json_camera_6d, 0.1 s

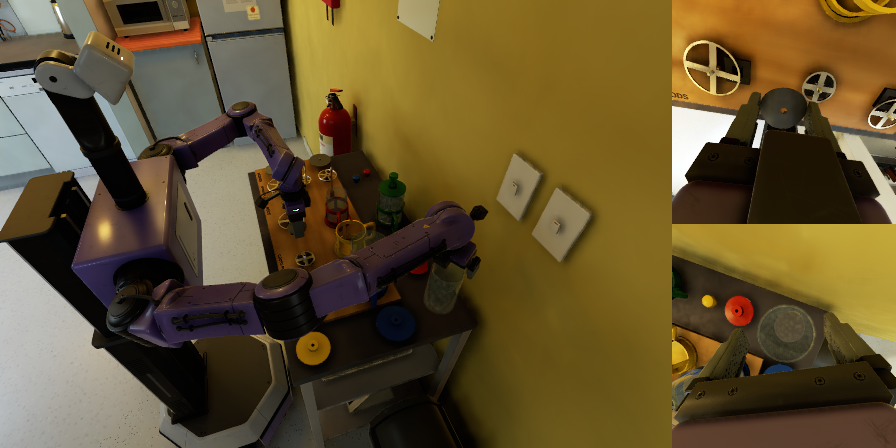R 281 90 838, 31 42 85, 73 47 -50, 94. L -117 7 1033, 3 71 71, 30 67 -68, 57. Base. Camera 818, -3 -71 -70
{"right": {"position": [0.281, 0.090, 0.838], "rotation": [0.607, -0.778, 0.162, 0.730, 0.466, -0.500], "gripper": 0.094}, "left": {"position": [-0.117, 0.007, 1.033], "rotation": [0.955, -0.226, 0.192, 0.295, 0.671, -0.680], "gripper": 0.057}, "base": [0.000, 0.000, 0.000]}

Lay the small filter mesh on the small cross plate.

{"right": {"position": [0.281, 0.090, 0.838], "rotation": [0.607, -0.778, 0.162, 0.730, 0.465, -0.500], "gripper": 0.094}, "left": {"position": [-0.100, 0.067, 1.026], "rotation": [0.955, -0.229, 0.188, 0.294, 0.664, -0.687], "gripper": 0.057}, "base": [0.000, 0.000, 0.000]}
